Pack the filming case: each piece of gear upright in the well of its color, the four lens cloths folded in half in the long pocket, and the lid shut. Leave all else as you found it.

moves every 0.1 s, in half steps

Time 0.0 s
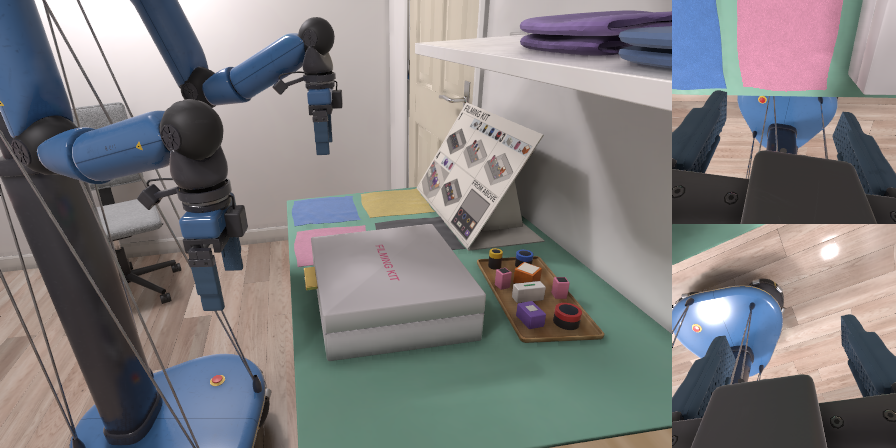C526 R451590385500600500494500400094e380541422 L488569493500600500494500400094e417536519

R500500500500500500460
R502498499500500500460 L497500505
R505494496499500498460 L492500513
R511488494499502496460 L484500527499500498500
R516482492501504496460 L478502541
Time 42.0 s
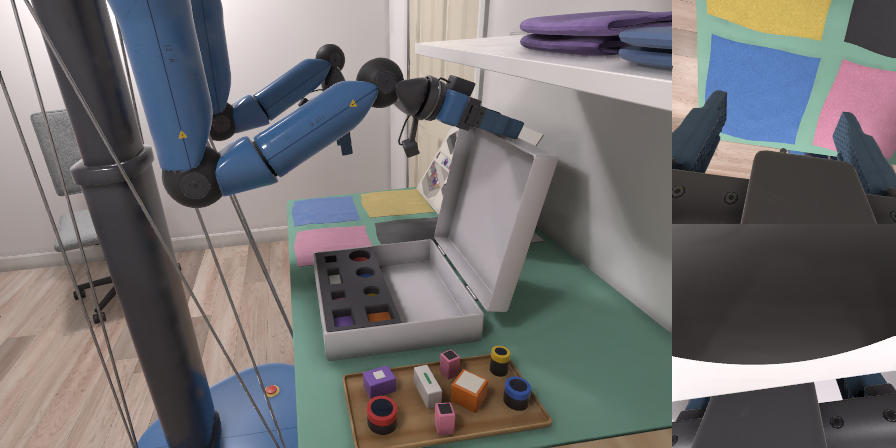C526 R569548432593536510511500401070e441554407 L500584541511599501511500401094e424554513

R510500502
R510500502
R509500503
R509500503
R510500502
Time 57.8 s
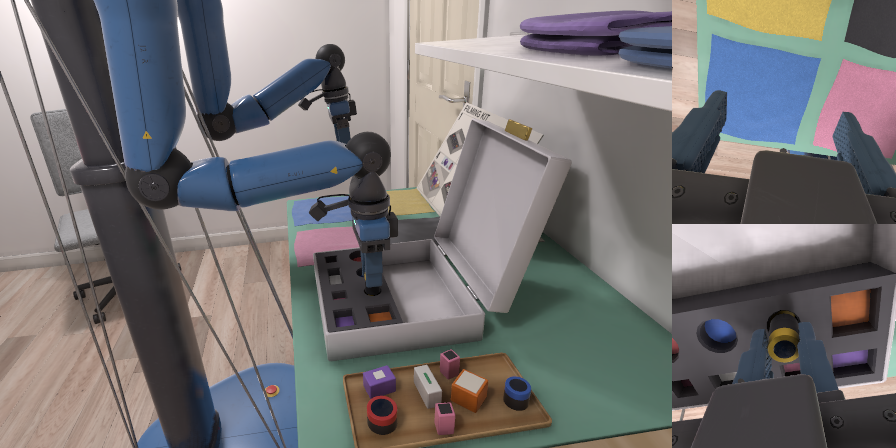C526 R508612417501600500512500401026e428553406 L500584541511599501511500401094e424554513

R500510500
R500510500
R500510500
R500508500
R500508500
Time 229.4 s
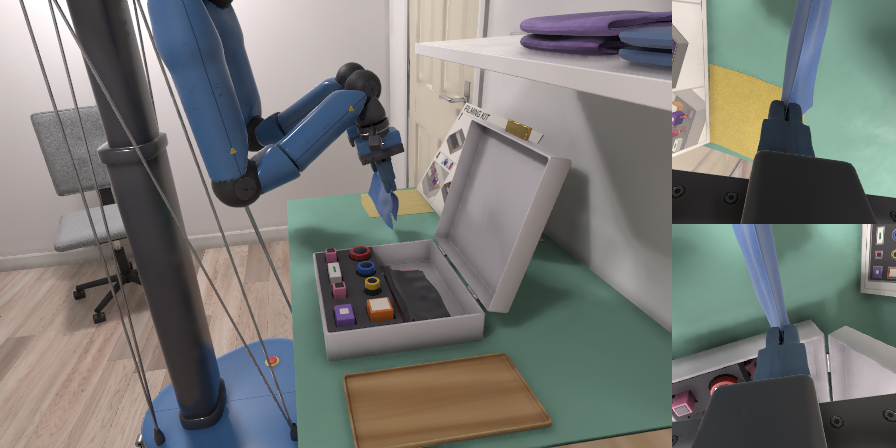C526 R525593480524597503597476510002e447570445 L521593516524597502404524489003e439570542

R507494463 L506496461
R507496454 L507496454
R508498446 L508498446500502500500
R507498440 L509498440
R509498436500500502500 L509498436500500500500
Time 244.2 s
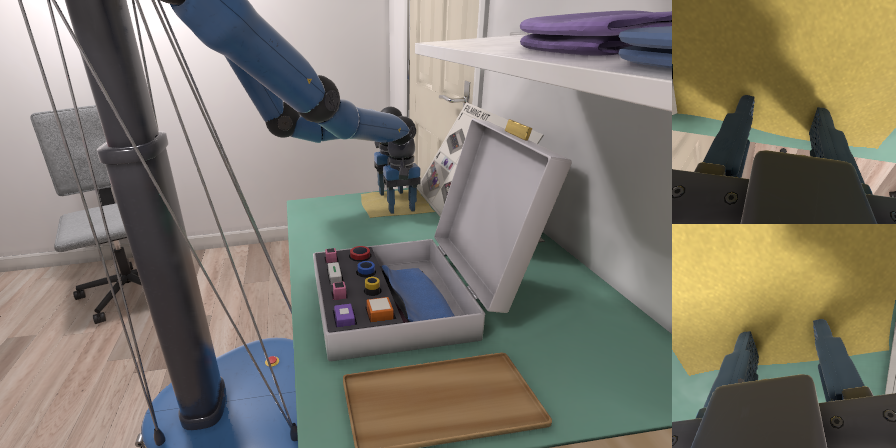C526 R539632537500600500599500510050e486541487 L536632573500600500401500489051e459564555

hold
hold
hold
hold
R500508500502500500494 L500506500500500500494
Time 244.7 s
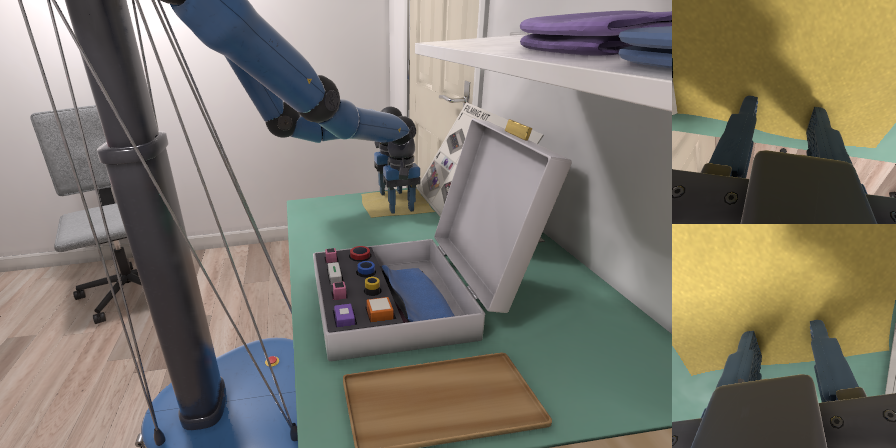C526 R539632537500600500599500510039e486541487 L536632573500600500401500489040e459564555

hold
R502506500
hold
R500506500500500500495 L500508500500500500495
hold
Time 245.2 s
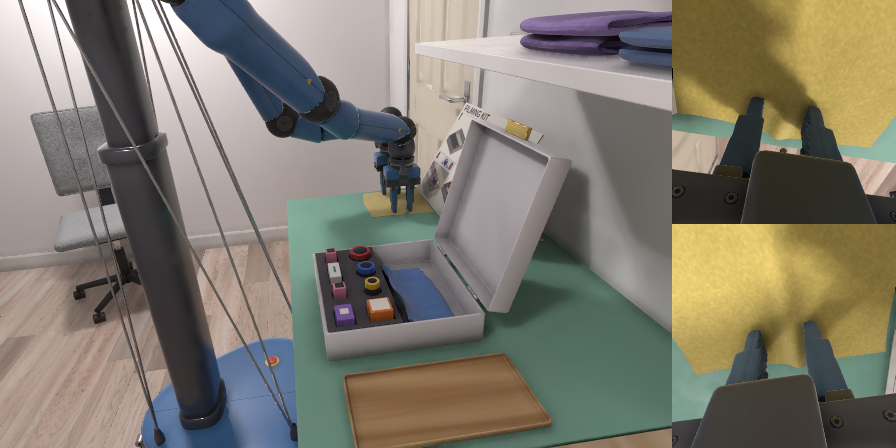C526 R539632537500600500599500510035e486541486 L536632573500600500401501489035e458564555

hold
hold
R500506500500500500494 L500506500498500500494
hold
hold
hold
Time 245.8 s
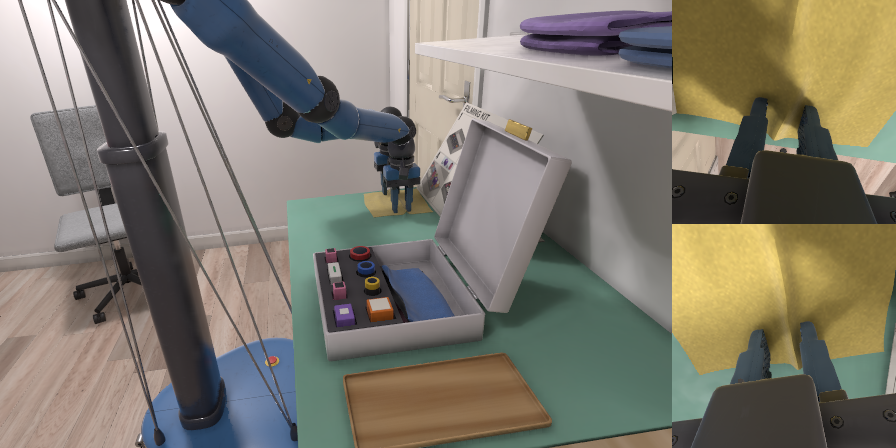C526 R539632537500600500599500510029e486541486 L536632573500600500401500489029e458564555

R502504498500500500495 L502506502500500500494
hold
R500506500
hold
R500506500500500500494 L500506500500500500495
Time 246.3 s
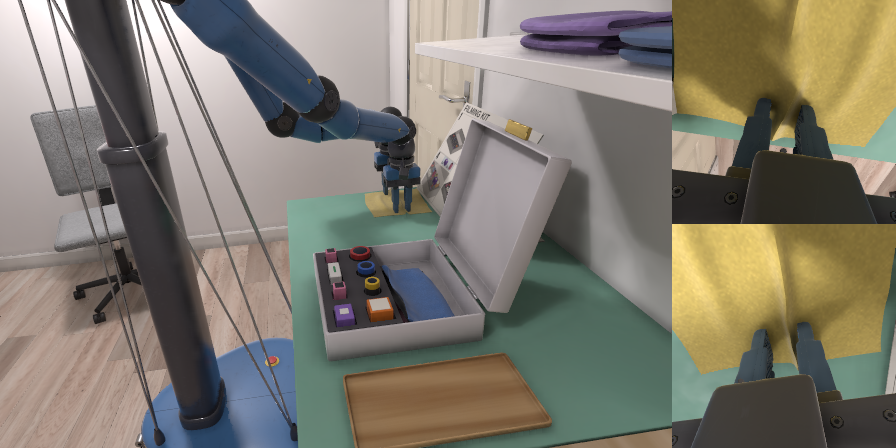C526 R539632537500600500599500510019e486541486 L536632573500600500401500489019e458564555

hold
hold
R500504498
R500504498500500500495 L500508500498500500494
hold
L500506502
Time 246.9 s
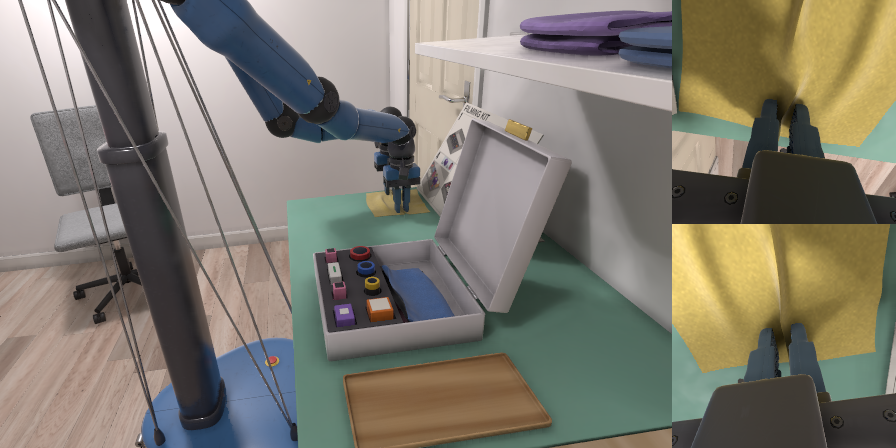C526 R539632537500600500599500510014e486541486 L536632573500600500401500489014e458564555

R502506500
R502506500500500500493 L500506500500500500493
R500506500500500500493 L502506500500500500493
R498506498500500500495 L500506500
L500508500500500500495
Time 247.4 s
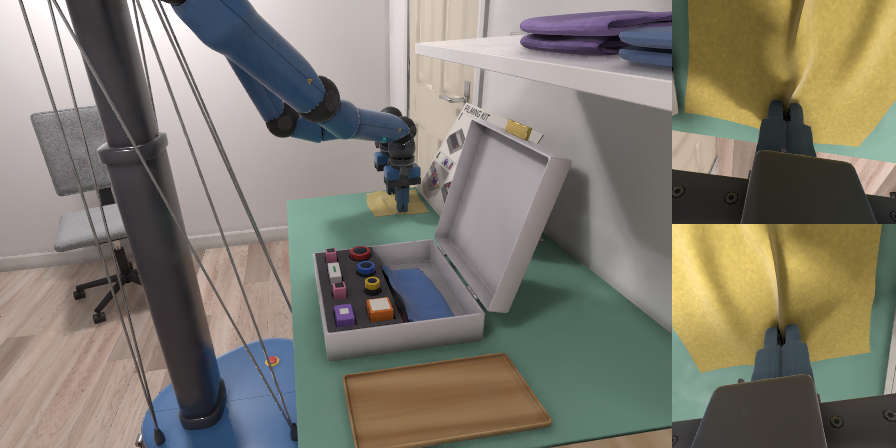C526 R539632537500600500599500510005e486541486 L536632573500600500401500489004e458564555

hold
L498506500
hold
hold
R498508498
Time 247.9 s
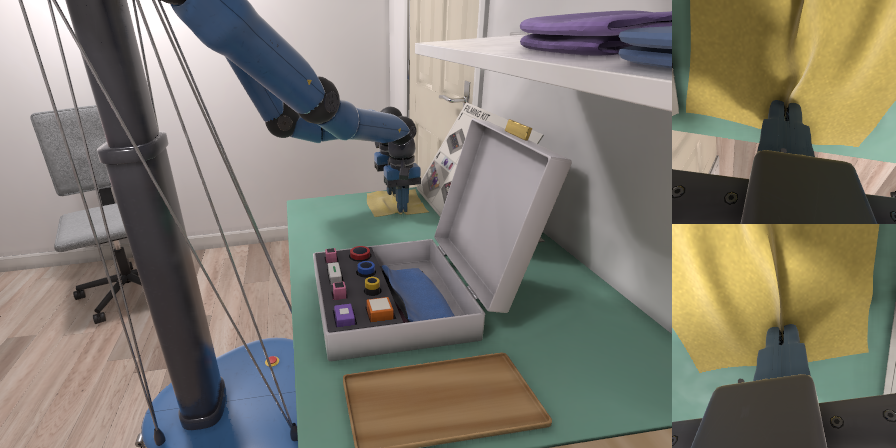C526 R539632537501600500599499510002e486541486 L536632573501600500401501489002e458564555

hold
hold
R498502498 L498502500498500502500
R496496499 L498496500
R496488499 L498486500
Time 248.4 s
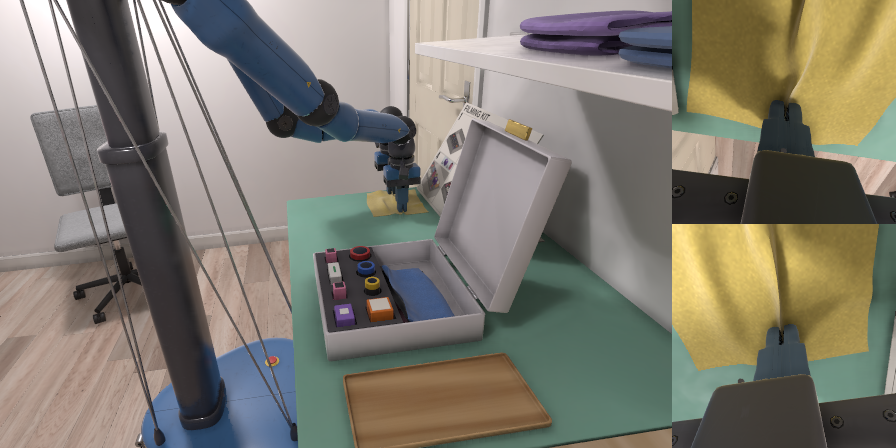C526 R539631537500600500599500510002e485543486 L536631573500600500401500489002e458564555

R498478498500498500500 L496476499
R495468497 L494468499
R495460497 L493462497
R493452495500500498500 L491454495500500498500
R489448492499500496500 L489448492501500496500
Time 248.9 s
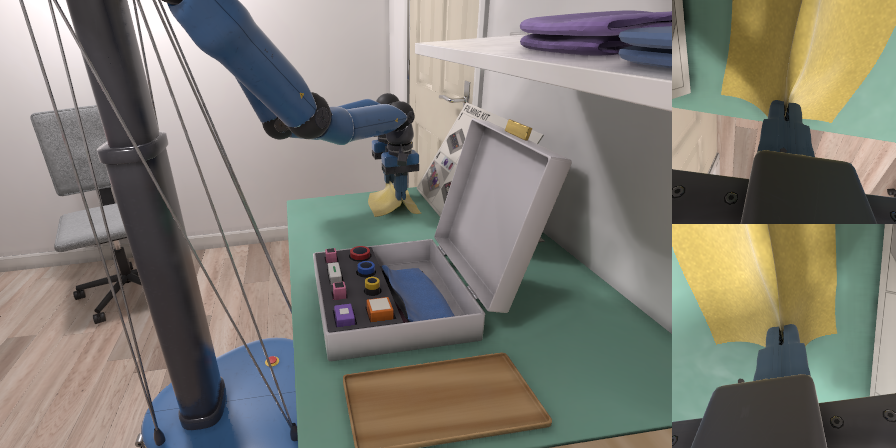C526 R538620536501600501599498511002e481548481 L534621572501600500401501489002e456565554

R483446484499500494500 L486444486501500494500
R482442476499500492500 L483442478501500494500
R480448463501500492500 L479448465501500492500
R481456452501500492500 L479456453501500490500
R482462446501500490500 L480460446501500490500
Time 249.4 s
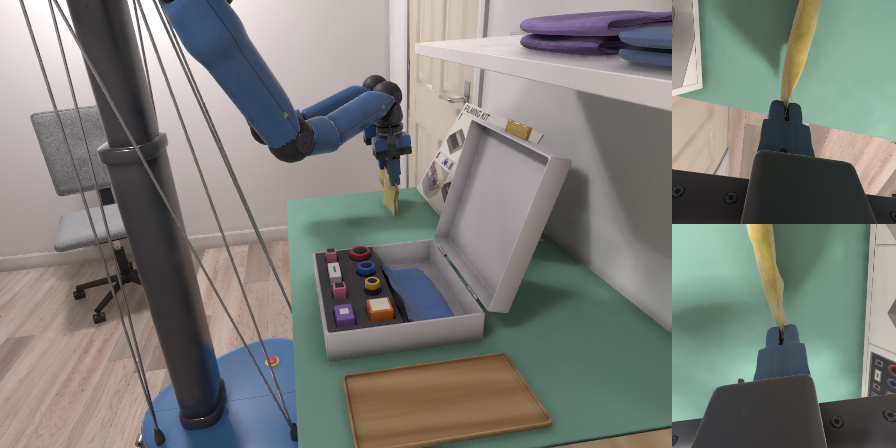C526 R533607529508600502599492511002e471558472 L529607564509600501401509489002e448568551

R482466444501500490500 L482464444501500492500
R481468442499500492500 L484468444501500492500
R483470440499500492500 L483468442501500492500
R485474438501500492500 L483472440499500492500
R487478437501500494500 L487478437499500494500
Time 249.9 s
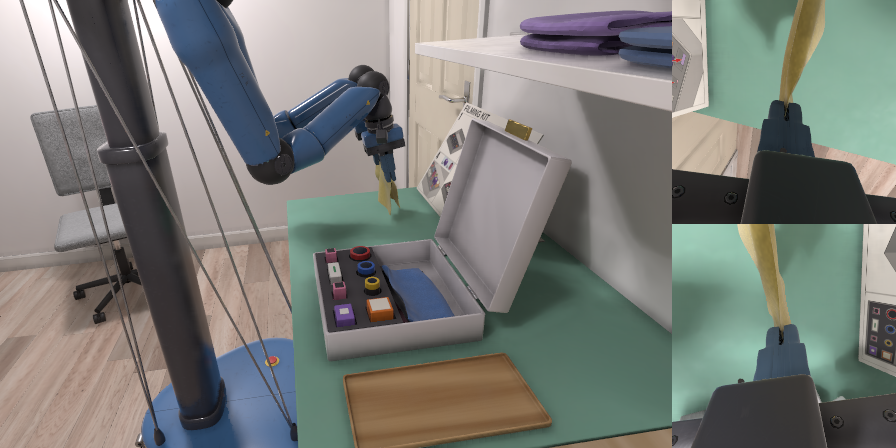C526 R528599513517599503598483511002e461565460 L525598548517599502402517489002e440570547

R488482435499500494500 L489482437499500496500
R490486435 L491484437499500496500
R493488438499502496500 L491488439499500496500
R494488444499502496500 L492488445501500496500
R493490451499500496500 L493490453501500496500
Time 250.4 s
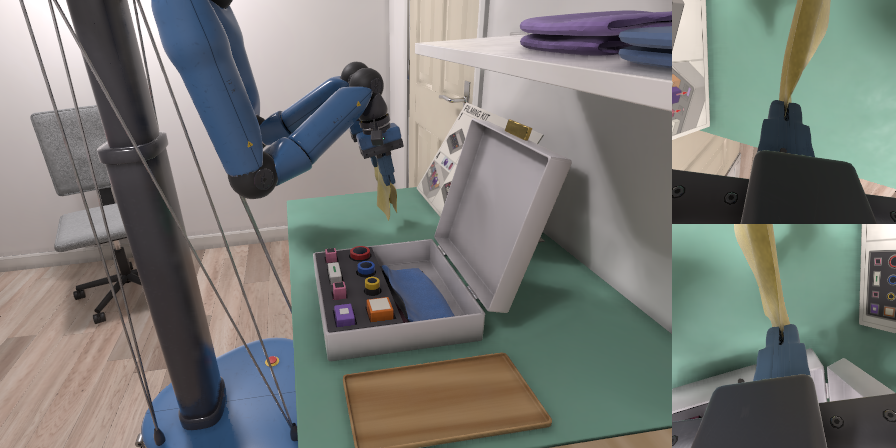C526 R525594494521598503597479511002e454569451 L522594530521598502403521489002e438570544

R494492458499500496500 L494492458499500496500
R495494468 L495492468
R496494476 L496494476500500498500
R497496482500500498500 L498496484
R498498486 L498498488
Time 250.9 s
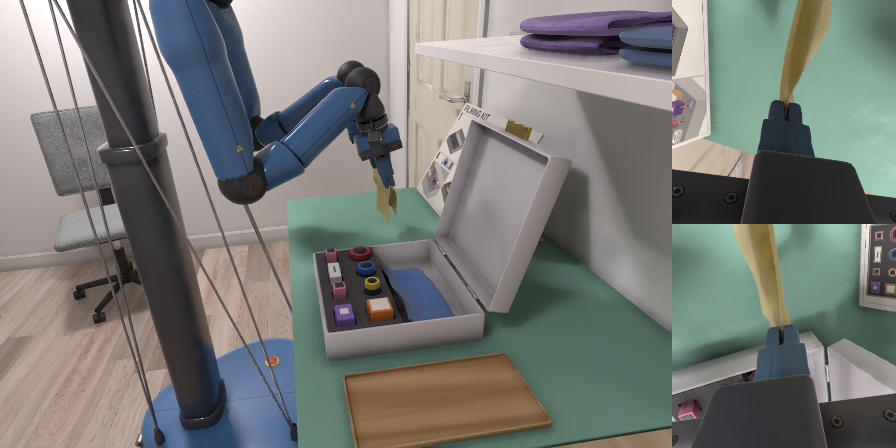C526 R524593487523597503597477511002e449570447 L521592523523597502403523489002e438570543

L499498494
R500498498
hold
L500500500
R500500500
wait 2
R501500494 L499498496
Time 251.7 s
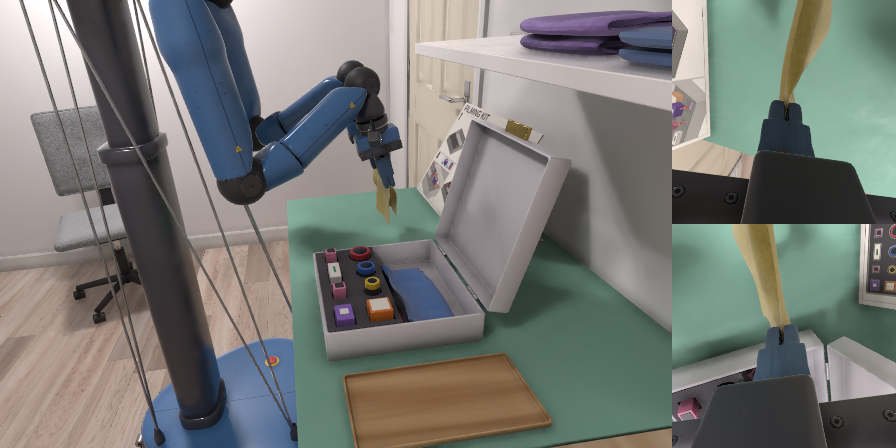C526 R524592486523597503597476511002e449570447 L520592522523597502403523489002e438570543

R501498490 L501498490
R502498486 L502498486500500498500
R503498481 L503498481
R502496475 L502498475
R503496469498500498500 L503496469
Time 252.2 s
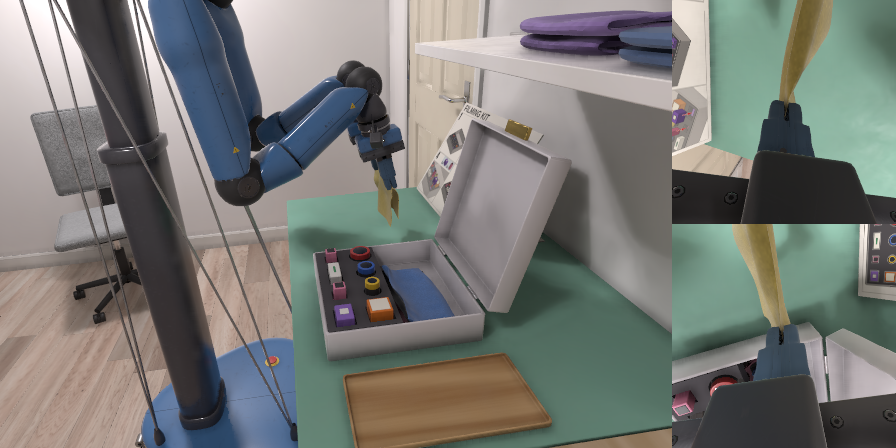C526 R525592482523597503597476511002e448570445 L521592518524597502403524489002e440569542

R504496461 L505496463
R505494455 L505496455
R508496448 L506496448
R508498442 L506498443
R507498436 L507498436
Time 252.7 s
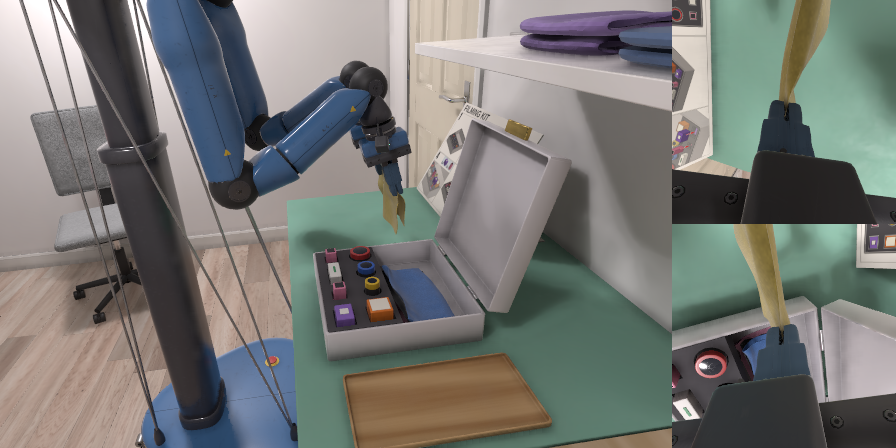C526 R527591469524597502596476511002e446570443 L523591504524597502403524489002e445568537

R508498434498502502500 L506498434500500502500
R508500432 L508500432
R508500432498500502500 L508500432500500502500
R508500432 L508500432
R508500432498500502500 L508500432498500502500
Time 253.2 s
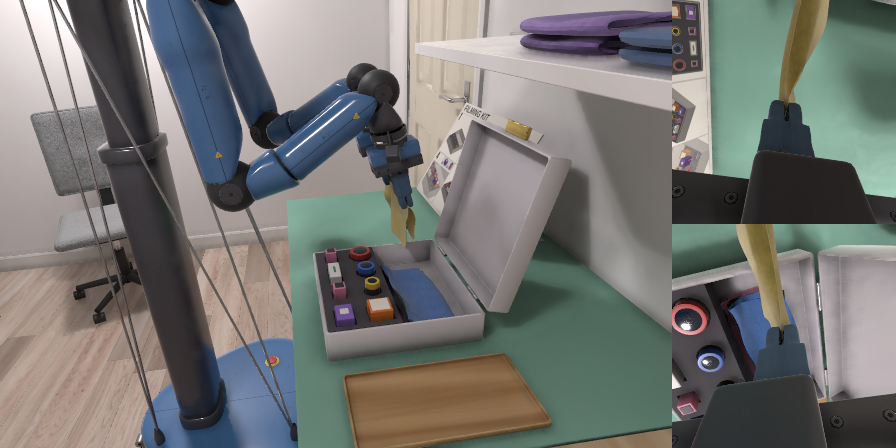C526 R529591450522598502597478511002e445570441 L525591486522598503403522489002e452565528

R506500432 L508500434
R508500434498500502500 L508500434498502502500
R508500432 L506500432
R508500432498500502500 L506500432498500502500
R508500432501500504500 L508500432
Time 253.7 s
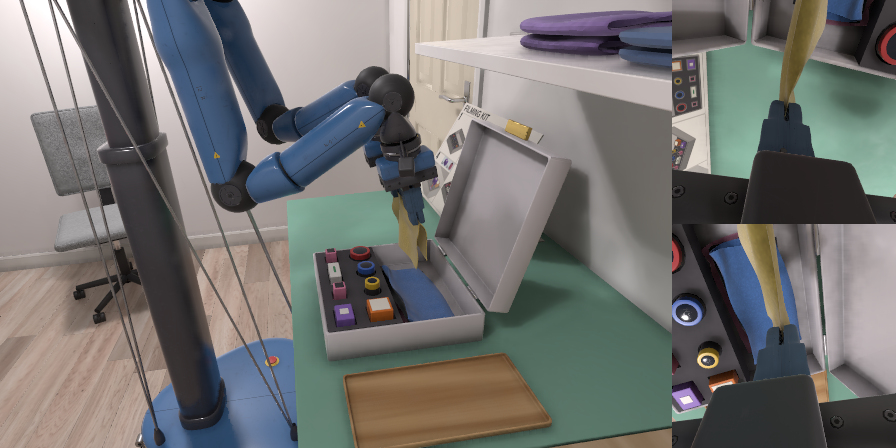C526 R531591431520598502597480511002e449570439 L527591467520598502403520489002e459559517

R508500434 L508500432500500502500
R515506437499502504500 L515506437501500504500
R524514444497502505500 L522512444499500506500
R532524459497500507500 L532522459497500507500
R539530474499500508500 L541530474497500507500
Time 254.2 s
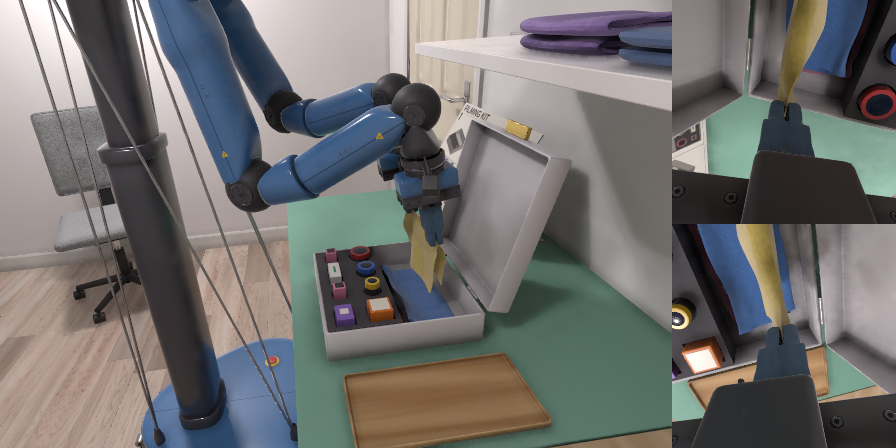C526 R535594416516599501598484510002e457568434 L531593452515599502402516489002e468549505

R538528482499500506500 L540530482497500507500
R534526485499500506500 L536526485499500506500
R527524488499500504500 L527524490499500506500
R519522491499500504500 L519522493499500504500
R514520496 L514520498
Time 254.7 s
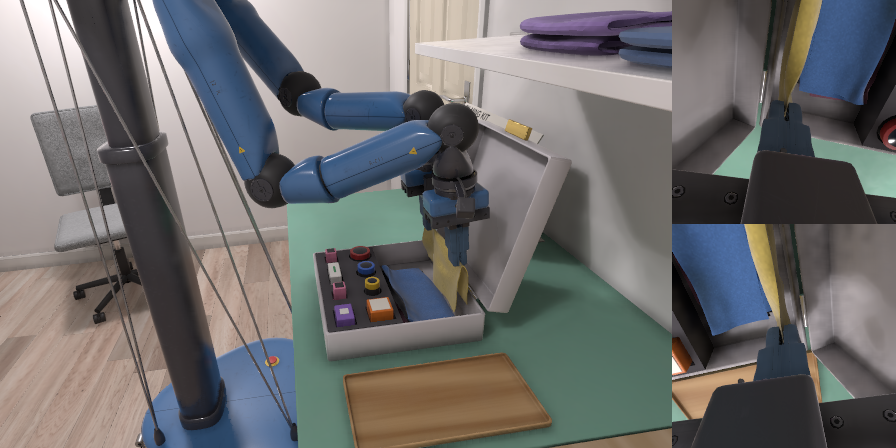C526 R545602411508600501599492511002e466566432 L541602447509600501401509489002e477539500

R510516501 L510516501498500502500
R506512501 L506512501
R504508501498500502500 L504508501
R502504502 L502506500
R500502500500500500500
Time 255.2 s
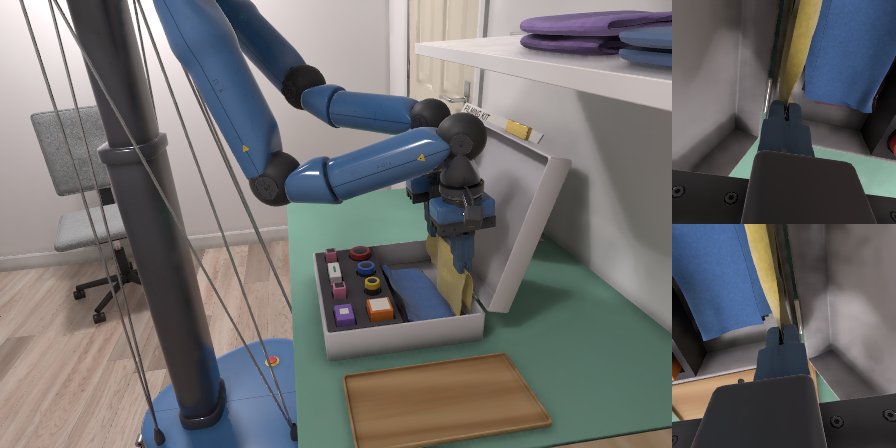C526 R547605412507600500599493511002e468565432 L543606447507600500401507489002e479536499

hold
hold
hold
hold
hold
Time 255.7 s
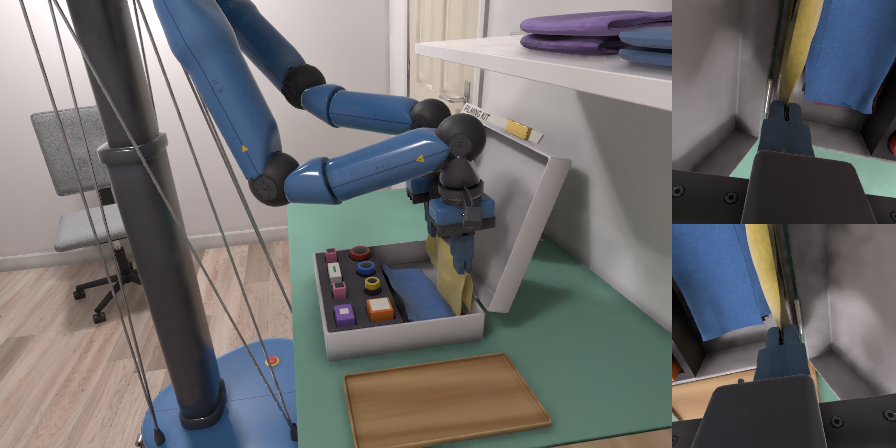C526 R547606411507600500599493511002e467565432 L543606447508600500401508489002e479536499

hold
hold
R500498500
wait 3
R498500500 L498500500
R494500501 L496500501
R492500499 L492500499
